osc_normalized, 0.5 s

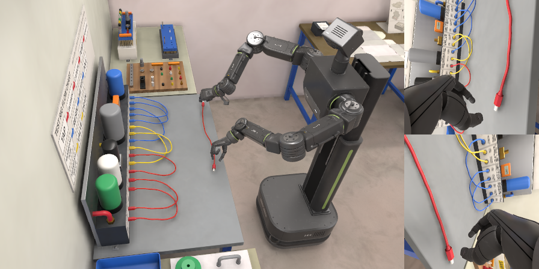R 593 -310 73, 3 -57 -82, 100 6 -1, 12, tips 12 22 104, 13 57 105, 5 36 62, -9 34 55, -18 34 49. L 601 128 74, 24 52 -82, -90 43 0, 12, tips 13 -22 104, 13 -56 105, 5 -37 62, -8 -34 55, -18 -33 50. Base. Camera 869 1190 1279, -13 -71 -69, -99 14 4

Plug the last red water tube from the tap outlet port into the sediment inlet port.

[0.005, -0.084, -0.032, 0.005, -0.009, -0.037, 0.71, 0.000, 0.000, 0.000, 0.000, 0.000, 0.000, 0.000, 0.000, 0.000, 0.000, 0.000, 0.000, 0.000, 0.000, 0.000, 0.004, -0.082, -0.037, 0.001, 0.009, 0.041, 0.70, 0.000, 0.000, 0.000, 0.000, 0.000, 0.000, 0.000, 0.000, 0.000, 0.000, 0.000, 0.000, 0.000, 0.000, 0.000, 0.000, 0.000, 0.000]
